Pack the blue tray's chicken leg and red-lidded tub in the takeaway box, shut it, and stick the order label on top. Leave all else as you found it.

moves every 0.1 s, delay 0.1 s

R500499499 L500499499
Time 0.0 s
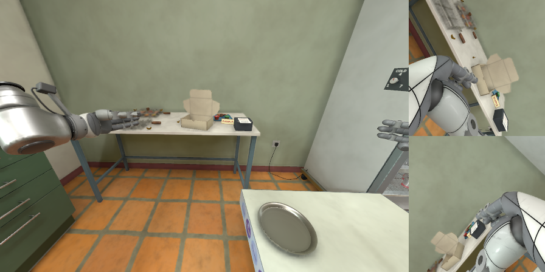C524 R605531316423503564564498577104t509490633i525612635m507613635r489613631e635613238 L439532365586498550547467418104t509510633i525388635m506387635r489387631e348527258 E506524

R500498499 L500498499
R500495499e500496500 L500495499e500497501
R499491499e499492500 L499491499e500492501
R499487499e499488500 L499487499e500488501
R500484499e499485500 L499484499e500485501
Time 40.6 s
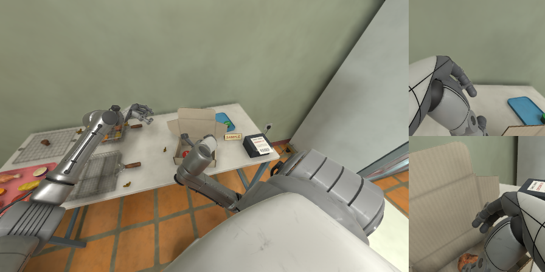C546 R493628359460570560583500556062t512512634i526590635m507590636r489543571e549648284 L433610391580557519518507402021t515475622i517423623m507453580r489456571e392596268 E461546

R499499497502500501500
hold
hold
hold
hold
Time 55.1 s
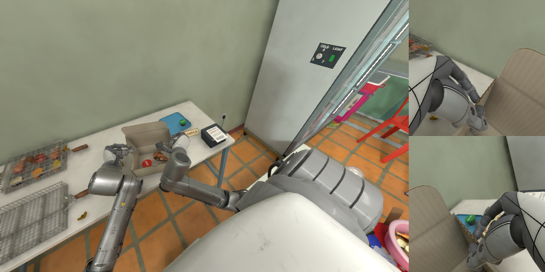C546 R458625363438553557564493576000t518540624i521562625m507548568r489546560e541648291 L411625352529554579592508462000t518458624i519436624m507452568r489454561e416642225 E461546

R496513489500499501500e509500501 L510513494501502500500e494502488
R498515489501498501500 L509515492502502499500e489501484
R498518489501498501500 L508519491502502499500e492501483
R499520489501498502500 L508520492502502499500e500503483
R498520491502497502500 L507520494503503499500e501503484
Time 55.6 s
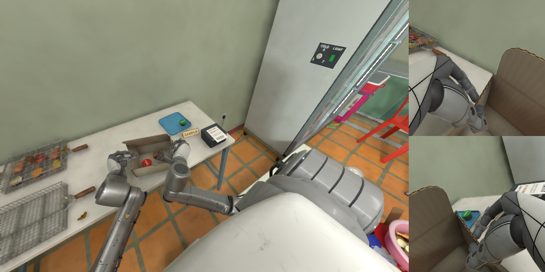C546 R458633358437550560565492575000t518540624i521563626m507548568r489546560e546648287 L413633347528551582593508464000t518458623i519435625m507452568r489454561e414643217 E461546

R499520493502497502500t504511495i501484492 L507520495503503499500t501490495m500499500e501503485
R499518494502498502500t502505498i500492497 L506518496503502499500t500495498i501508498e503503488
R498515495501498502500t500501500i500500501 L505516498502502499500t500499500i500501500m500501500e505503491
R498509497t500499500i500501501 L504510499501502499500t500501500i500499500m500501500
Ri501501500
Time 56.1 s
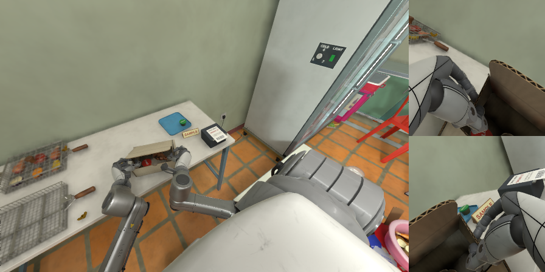C546 R458641355435546561565492576001t518539624i520564626m507548568r489546560e552648283 L415641345529546584593508463000t518458624i518434625m507452568r489454561e417645210 E461546

Rt500499499i500501499 Lt500502499i501499499
R499500499500499500500t500498499i500501499 Lt500502500i500499500
Rt499495499i499504499m500500501r500500501 Lt499505499i499496499m500500501r500500501
R500499499t499493499i499506498m500499506r500498505 L501498499t499509499i499493498m500501506r500502505
R502497496t499492499i498509497r500497507 L501497496t499510499i499492498m500501509r500501506
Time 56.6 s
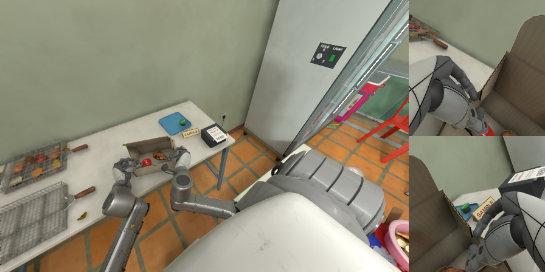C546 R458642355434546560564492576007t517535623i520568626m507548568r489546561e553648282 L415642345530546584592508462005t517462623i518429625m507452568r489454561e417646209 E461546

R504495492t499495499i498507497m500500506r500497507 L501496492i499494498m500500509r500501506
R507494488t500498500i498502499m500500506r500499506 L501495486i500499500m500500506r500501506
R510494484i499498501m500500506 L500494481t500501500i500503501m500500504
R509495486i499497501 L499495483i500505501r500501503
Rr500500501
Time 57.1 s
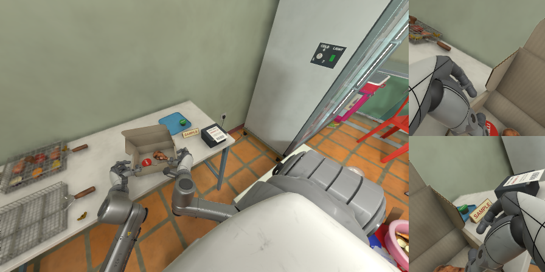C546 R461640350434546560564492576015t516529622i518574624m507547579r489543570e555648279 L415640338531546583592508462016t516471622i517425624m507453579r489457570e417646205 E461546

Ri500499500m500500501 Li500503500
Ri500499500
hold
hold
hold
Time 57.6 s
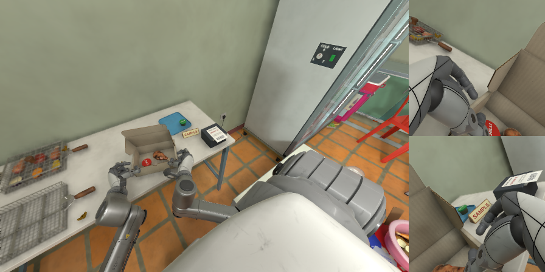C546 R462639349434546560564492576014t516529622i518572624m507547580r489543571e556648277 L415639338531546583592508462014t516471622i518428624m507453580r489457571e416646203 E461546

L502499499
hold
hold
R502499499 L500499499
R508496499500498500500t500498500i500502500 L497496496501500501500
R515493502500494499500e525494510 L494493492501500502500
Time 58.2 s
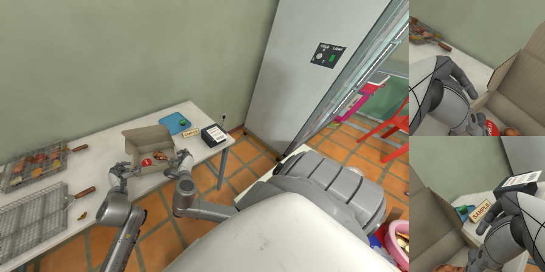C546 R462639349434546560564492576014t516529622i518572624m507547580r489543571e556648277 L415639338531546583592508462014t516471622i518428624m507453580r489457571e417646203 E461546

R518491511500484497500e544485528 L497488492501500505500e491497495
R516490520500474495500e559472547 L503483495501500510500
R510492528500468493500t499496500i499504500e563457563 L514478502502500516500
R504493532500465492500t499492500i499507500e559442574 L525473508502500522500
R499493533501464492500t498490502i499510502e548431577 L532470513501500525500
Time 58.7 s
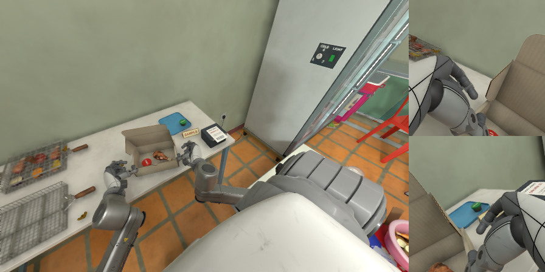C546 R468636356421551534533489594018t516527622i517575624m507547580r489543571e581637295 L415632336523548585590523462014t516471622i518428624m507453580r489457571e414645203 E461546

R497494532501464491500t497488505i499511505e534423575 L535470515499501526500e500497534
R494497532500467489500t498492504e516418574 L537469516497501526500e486489542
R492500532500470487500t499494503i500504503e498417570 L536469515495500525500e487485547
R494501532501473488500e487421561 L531468514493501523500e494485547
R499501531502475490500 L527466513491503521500e498484545
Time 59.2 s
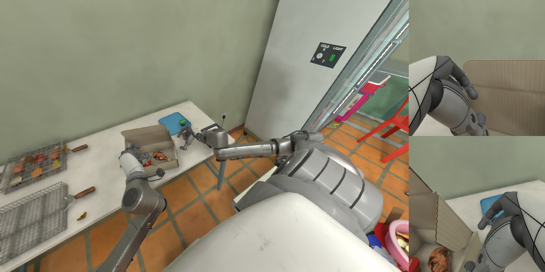C546 R465636370426566483469490595038t513513627i516588629m507547580r489543571e595597333 L433616343498555583569561461014t516471622i518428624m507453580r489457571e413642221 E461546

R504500528503476493500 L525463513490507520500e493480545
R505498525503476497500t500501500 L524462515489510520500e488474546
R502500522503477500500 L522464517489512519500e486470545
R496503518503479500500 L519468518490512517500e487469541
R483511507503482500500 L513480517492509513500e490475531
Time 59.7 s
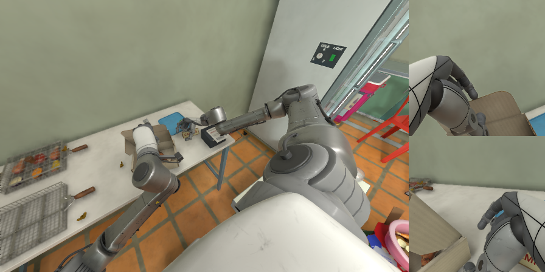C546 R467638383446573458430490571039t513513628i516588629m507547580r489543571e583566353 L447598351484566574535574442014t516471622i518428624m507453580r489457571e410630246 E461546

R474516498502486500500 L507491515495506508500e493482520
R475515492501492499500 L502499512498504504500
R482510492 L500503508499502502500
R491504494 L500503503
hold
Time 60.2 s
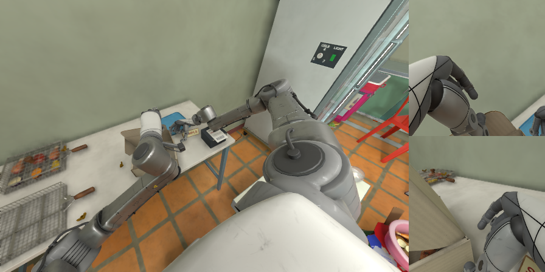C546 R457645383457574449417489554038t513513628i516588629m507547580r489543571e567568360 L451594359482569570517572433014t516471622i518428624m507453580r489457571e407621256 E461546

R500499498
hold
hold
hold
L499499498
hold
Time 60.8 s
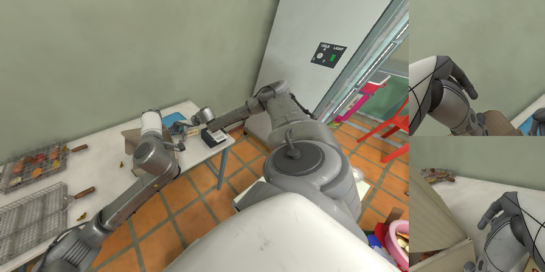C546 R457645383456574449417489555038t513513628i516588629m507547580r489543571e566568360 L451594359482569570517572433014t516471622i518428624m507453580r489457571e407621256 E461546

hold
hold
R498501496 L499503500
R497503493 L499507501500501500500
R497504491 L498510502
R497503491 L498512503499500499500t500498500i500502500
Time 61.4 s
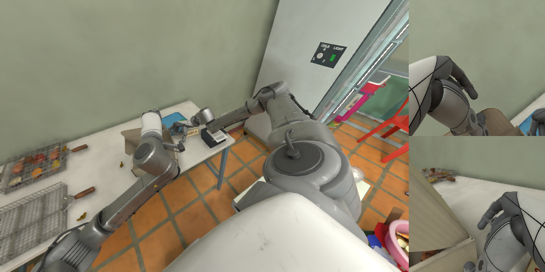C546 R456646382456574449417489555038t513513628i516588629m507547580r489543571e566569360 L450596360482569570517572433014t516471622i518428624m507453580r489457571e407622255 E461546

R498503491 L499512504t501495500i501505500
R499502492 L499510503i501506500
R500501493 L499507501t501495500i501506500
R500500493 L499504500t501495500i501506500
R500499494 Lt501495500i501506500
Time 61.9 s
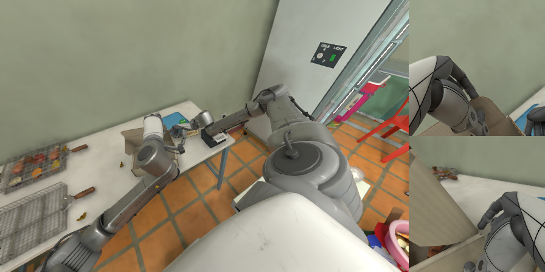C546 R455648378456574449417489555038t513513628i516588629m507547580r489543571e567571360 L450602362483570569517571432006t517466622i519434624m507453580r489457571e407624253 E461546

Lt501495500i500506500
R501499498 L500499499t501495500i500506500
Lt501495500i500506499
R500499498 Lt501495500
Lt500496498i501505497m500500499
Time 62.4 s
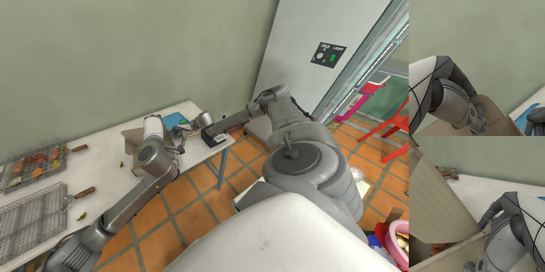C546 R455648377456574449417489555038t513513628i516588629m507547580r489543571e568571359 L450603362483570569517571432000t518459623i519441625m507453580r489457571e408624253 E461546

L500500498502500501500t501491496i502510494m500500497r500500497
L501503493508500503500t501487494i503515491m500500496e496505490
L503506486516500504500t501486494i503514492r500500497e495512479
L504508483521500505500t501486494m500500497r500500497
L504511482523500507500t501487495m500500497r500500497
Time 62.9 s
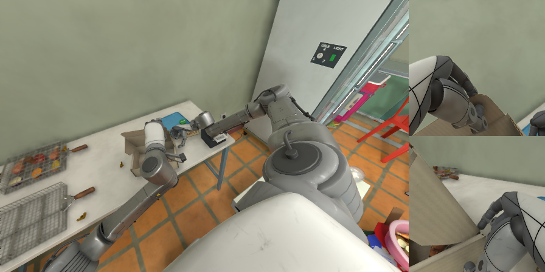C546 R455648377456574449417489555038t513513628i516588629m507547580r489543571e567571359 L450604359480558579515582444000t518458622i520442624m507453576r489457568e406626248 E461546

L504515482526500508500t501486495m500500497r500500497e494510477
L505518483527501508500t501487495m500500497r500499497e490503485
L505518486521502507500t501487495m500500497r500499497
L504515490515502505500t501488495m500500497r500499497
L502512493510501503500t501488495i503515492m500500497r500499498
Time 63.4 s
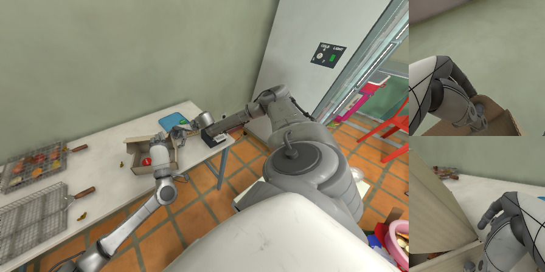C546 R455648377456574449417489555038t513513628i516588629m507547580r489543571e568572360 L452610352476518595504598483000t518457622i519442624m507453571r489456563e404631238 E461546

L501512495507500502500t501489494m500499498r500499498
L501511497505500501500t501489494i503514492m500499498r500499499
L500510498t501489494m500499499r499498499
L499510500501500501500t501489495m500499499
L499511501t501489495
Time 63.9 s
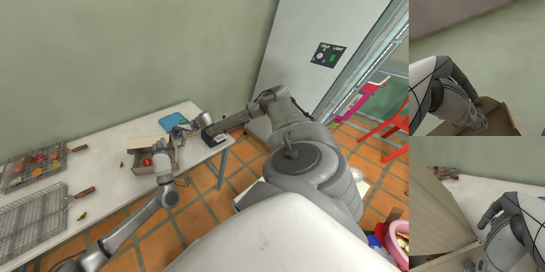C546 R455648377456574449417489555038t513513628i516588629m507547580r489543571e568572360 L453615351476507597502600493000t519456622i519442624m507452568r489454560e404631239 E461546

L499511503t501489495i503514493
L498511505t501489495
L497510506t501488494
L497510506t501488493
L497510507t501487492
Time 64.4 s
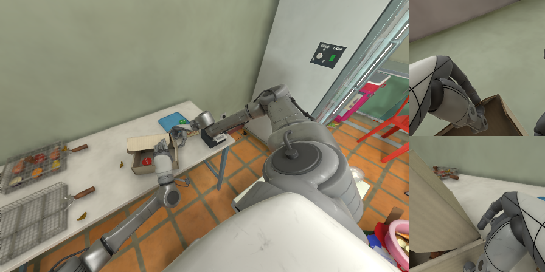C546 R455648377456574449417489555038t513513628i516588629m507547580r489543571e567572360 L452619353476506597501600494000t518458624i519440624m507451568r488453560e405631241 E461546

L497510508t501486492
L497510508t501486492
L496509508t501489494i502512495
L496507504497500500500t501496498i501505499
Rm499499501 L496505500495500499500t500500499i500501501
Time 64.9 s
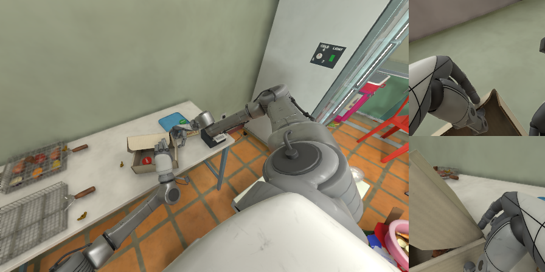C546 R455648378456574449417489555039t513513628i516588629m507548580r489543571e567572360 L451622357476505597502600496000t518460624i519438623m507451568r488453560e406630243 E461546

L497503497491500498500i500501501
L498499495488499498500t500500499i500501500
L500495493486499497500
L500492492485499496500t500502499i500501499
L501489492484500495500t499506498i500498498m500501504r500501503e503507488
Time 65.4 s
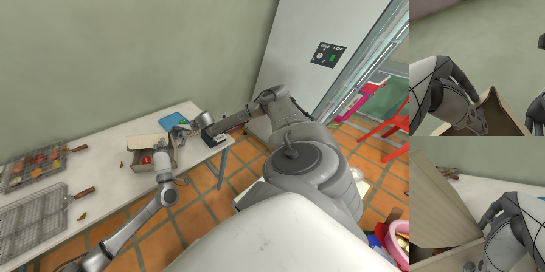C546 R455648377457574449417489555038t513513628i516588629m506547580r489543571e567571360 L451622354476524594506597477003t517462624i518434625m507451568r488453560e405632237 E461546

L501486492484500495500t499510498i500494498m500501506r501503507
Rm501500501 L501485494485500496500t499509498i499490498m500500506r501503507
L501486494485500496500t499509499i499487498m499500507r501502507
Rm501500500 L505489487484500495500t499507500i498488499m499500506
L507490481483499495500i499495501m500501505r500500503e510503503
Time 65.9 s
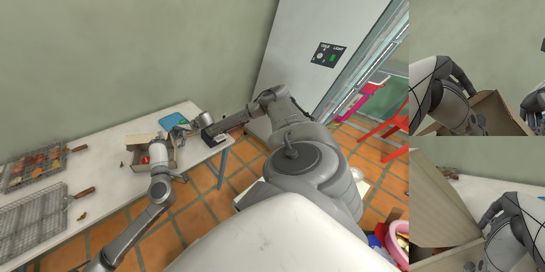C546 R455648377456574449417489555038t513513628i516588629m507547581r489543571e567571359 L452616351480552583513585449021t516474622i517421622m507452576r490456569e408636233 E461546

L506485482482499495500i500501501e509498512
L504479488482500495500i500504501e509493522
Rm499500500 L501477496482500496500r500500501e509488531
L499477504482500496500e509483539
L497479512483500495500e502475543
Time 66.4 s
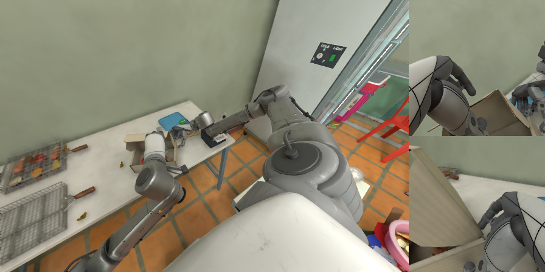C546 R455648377456574449417489555038t513513628i516588629m507547581r489543571e567572360 L454608344485578561519562424024t515477622i517421623m507453580r490456571e413634241 E461546

L496482516485500496500e493469542
L495489515487499497500e491471533
L496494512490499497500e494478523
L498497506e496488512
L499498500499500500500e498496504
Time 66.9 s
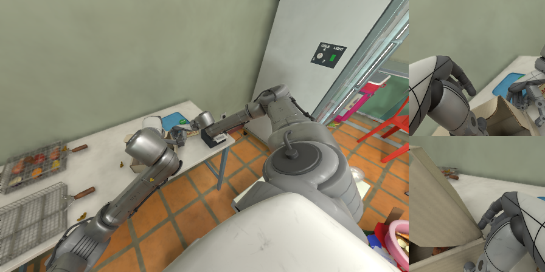C546 R455649377456574449417489555038t513513628i516588629m506547581r489543571e567572359 L452603351490591540522541411024t515477622i517421623m507453580r490456571e412621259 E461546

hold
hold
R503499497500505500500 L494502523499508500500e471476508
R505499495500510500500 L488504542497515499500e447452515
R505500495500511500500 L489506528497511499500e456460509
R505500495500508501500 L496509503e479487497
